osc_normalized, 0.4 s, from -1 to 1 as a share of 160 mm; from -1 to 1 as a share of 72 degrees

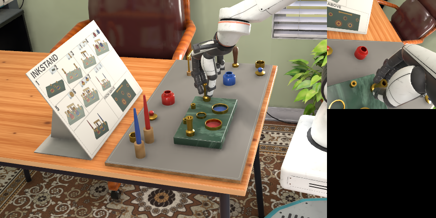R 468 -32 820, 1 0 -100, 76 -65 0, 9, tips 21 50 177, 34 80 178, 9 81 178, -14 57 93, -30 55 85. Camera -6 1199 1513, 40 -77 -50, -91 -41 -8

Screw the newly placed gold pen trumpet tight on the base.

[0.000, 0.000, 0.000, 0.000, 0.000, 0.000, 1.00, 0.005, 0.044, -0.008, -0.004, -0.001, -0.003, 0.000, -0.018, -0.006, 0.001, -0.001, -0.024, 0.008, 0.001, -0.022]
